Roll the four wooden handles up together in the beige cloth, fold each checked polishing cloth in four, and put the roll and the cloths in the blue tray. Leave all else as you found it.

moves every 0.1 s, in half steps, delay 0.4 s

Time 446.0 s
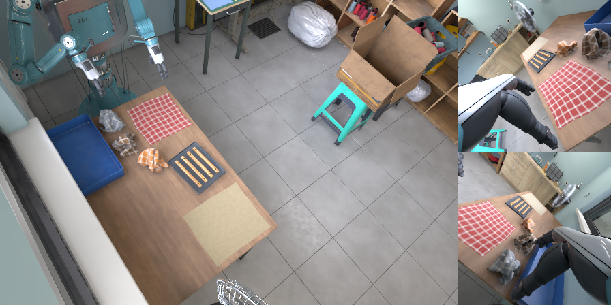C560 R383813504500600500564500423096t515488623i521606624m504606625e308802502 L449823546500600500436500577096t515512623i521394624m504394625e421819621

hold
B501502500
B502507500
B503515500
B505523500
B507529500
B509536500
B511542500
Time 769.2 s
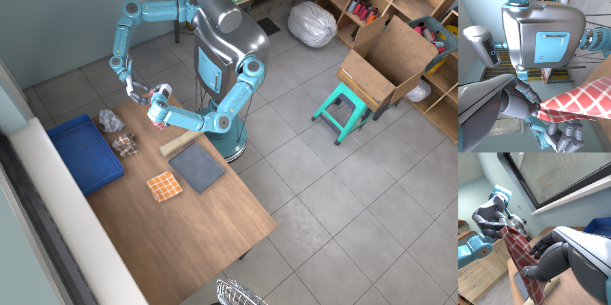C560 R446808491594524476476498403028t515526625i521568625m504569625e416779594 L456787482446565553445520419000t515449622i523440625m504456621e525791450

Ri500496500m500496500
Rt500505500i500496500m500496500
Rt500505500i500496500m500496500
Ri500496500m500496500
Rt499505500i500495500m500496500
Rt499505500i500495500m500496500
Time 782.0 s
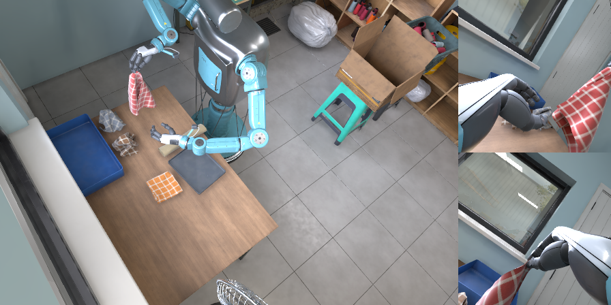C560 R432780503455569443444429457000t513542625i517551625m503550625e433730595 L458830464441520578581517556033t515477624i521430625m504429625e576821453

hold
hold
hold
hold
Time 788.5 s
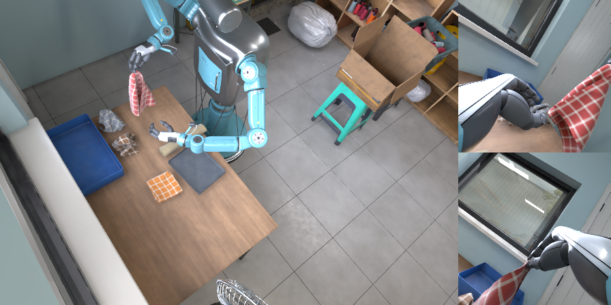C560 R432780503465569437452429448000t513542625i517551625m503550625e428733606 L456829468446523581584511553028t516474624i521431625m504430625e573815449

R497500501498466499500 L487492525502508485500
R496500500500466500500t505523491e493526535 L487492525504508486500
R497500501500468500500 L488492523503508488500
R497498501500472500500 L490494520503508488500
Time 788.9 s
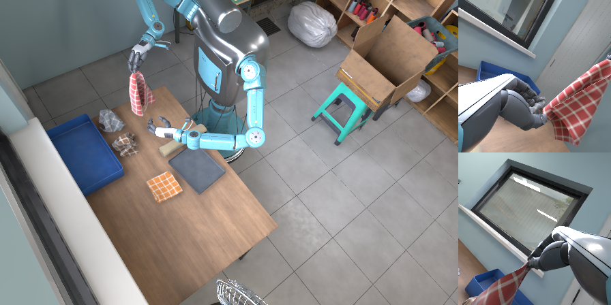C560 R432780503480570431466429438000t512542625i517551625m503550625e423742617 L454828474454527585588501547030t515475624i521431625m504430625e568808445

R497500501500476500500 L490494517502508489500
R497500501501480498500 L491496515501506491500
R497500501498482499500 L494496513501504491500
R497500501498488499500 L498496508
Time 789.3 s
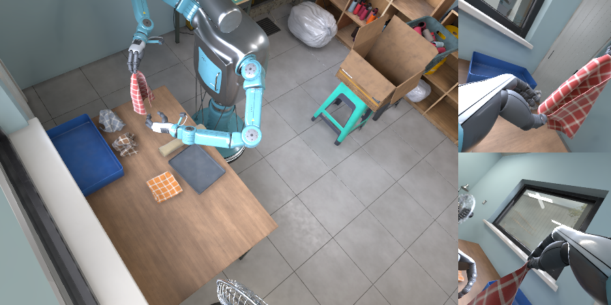C560 R432780503497569428481429432000t512542625i517551625m503550625e422748623 L452826479462529588590491542030t515475624i521431625m504430625e563803443

hold
hold
L500500500
hold
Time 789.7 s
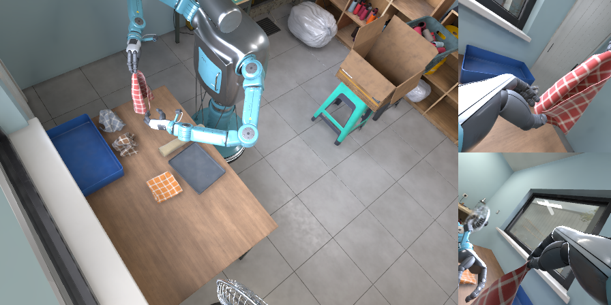C560 R431780503508569428491429430000t512542625i517551625m503550625e420754625 L450825482468530590591484538030t515475624i521431625m504430625e560800442

hold
hold
hold
hold
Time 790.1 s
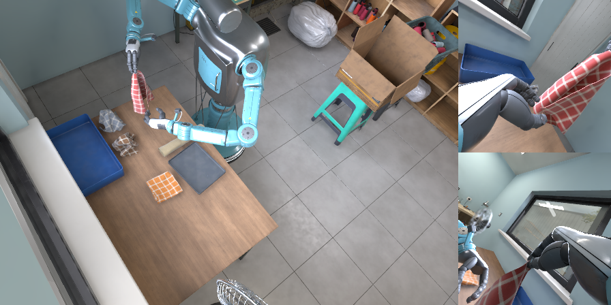C560 R431780503509569428491429430000t512542625i517551625m503550625e420754625 L450825482468531590591484538030t515475624i521431625m504430625e560800442

hold
hold
hold
hold
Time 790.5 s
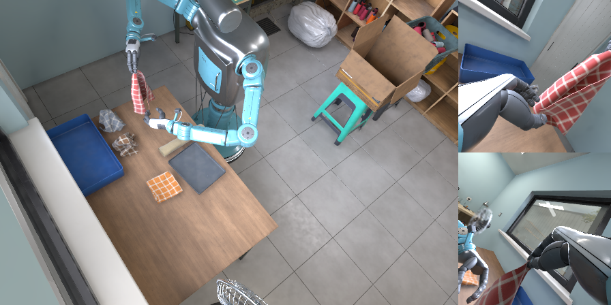C560 R431780503509569428491429430000t512542625i517551625m503550625e420754625 L450825482468531590591484538030t515475624i521431625m504430625e560800442

hold
L487502502500506500500
L476504502500514500500
L469506505500518500500
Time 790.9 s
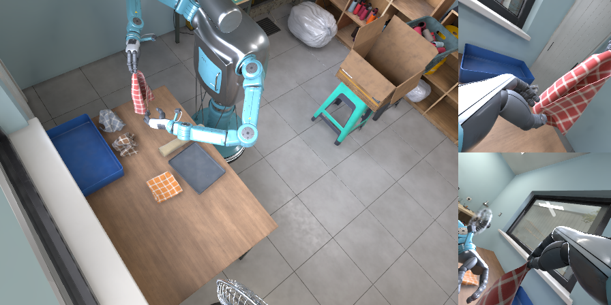C560 R431780503509569428491429430000t512542625i517551625m503550625e420754625 L450825482468531590591484538030t515475624i521431625m504430625e560800442

L470508510500520500500
L475508518500516500500
L479508523500512500500e463504510
L486508527e477502507
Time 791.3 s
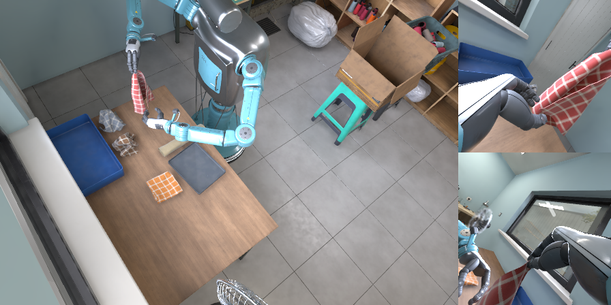C560 R431780503509569428491429430000t512542625i517551625m503550625e420754625 L447826483474531592594484532030t515475624i521431625m504430625e553803444

L494510529500502500500e491504504
L500508528e499504502
L503506525e502502501
L502504515e503500499
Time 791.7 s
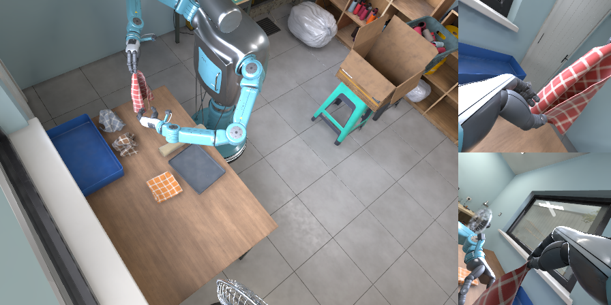C560 R431780503509569428491429430000t512542625i517551625m503550625e420754625 L442827487485530594597484521030t515475624i521431625m504430625e545805446

Le501500498
hold
hold
hold
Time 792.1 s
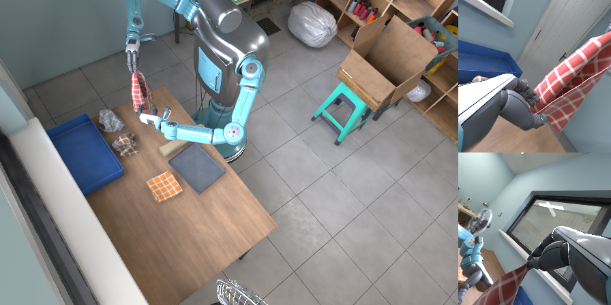C560 R431780503509569428491429430000t512542625i517551625m503550625e420754625 L442829492485530594597484521030t515475624i521431625m504430625e545806446

hold
hold
hold
hold
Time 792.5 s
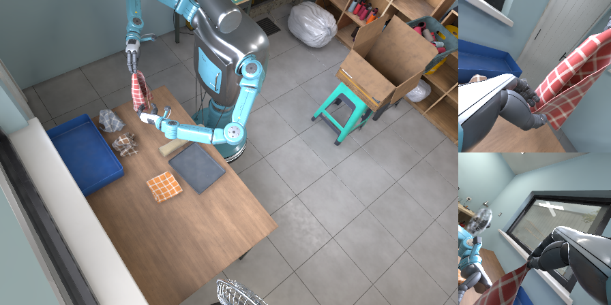C560 R431780503509569428491429430000t512542625i517551625m503550625e420754625 L442829493485530594597484521030t515475624i521431625m504430625e545806446

hold
hold
hold
hold
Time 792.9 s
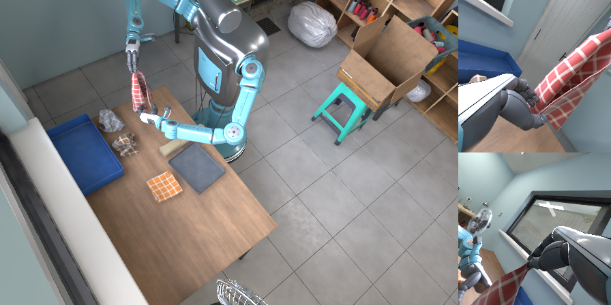C560 R431780503509569428491429430000t512542625i517551625m503550625e420754625 L442829493485530594597484521030t515475624i521431625m504430625e545806446

hold
hold
hold
hold
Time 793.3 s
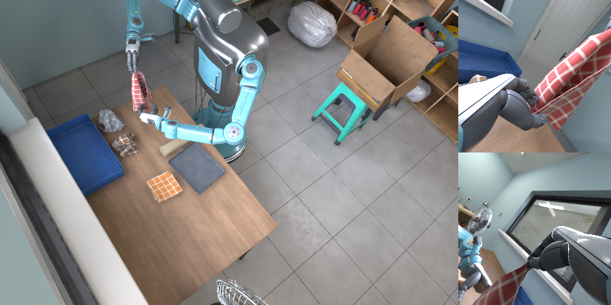C560 R431780503509569428491429430000t512542625i517551625m503550625e420754625 L442829492485530594597484521030t515475624i521431625m504430625e545806446

hold
hold
hold
hold
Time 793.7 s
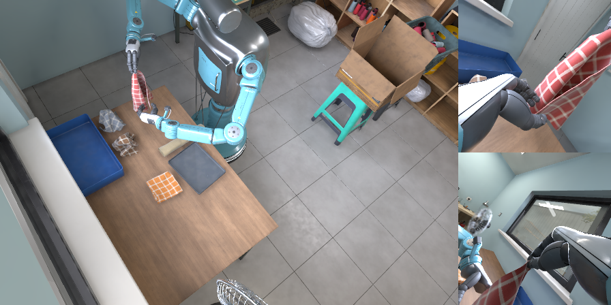C560 R431780503509569428491429430000t512542625i517551625m503550625e420754625 L442829493485530594597484521030t515475624i521431625m504430625e545806446

hold
hold
hold
hold
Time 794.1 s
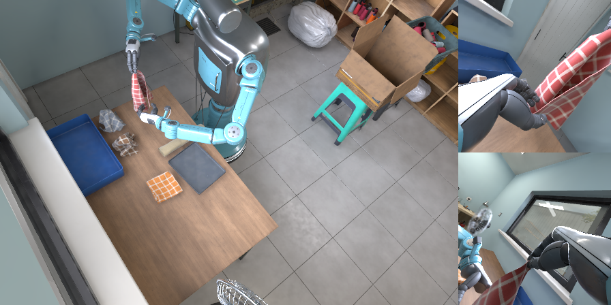C560 R431780503509569428491429430000t512542625i517551625m503550625e420754625 L442829493485530594597484521030t515475624i521431625m504430625e545806446

Lt500495500i500504500m500504500
hold
Lm500505500
Lt500496500i500504500m500505500
Lt500496500m500505500
Li500504500m500505500
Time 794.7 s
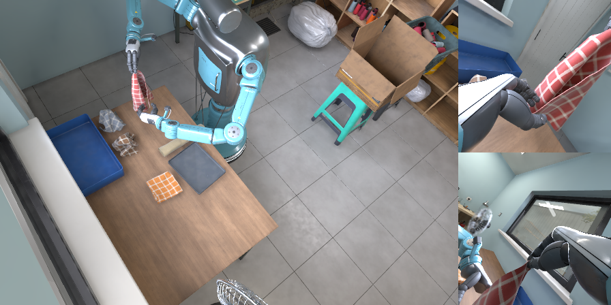C560 R431780503509569428491429430000t512542625i517551625m503550625e420754625 L442829493485530594597484521024t516472624i521434625m504433625e545806446

Lt499496500i500504500m500505500
Lt499496500i500504500m500505500
Lt500496500i500504500m500505500
Lt500496500i500504500m500505500
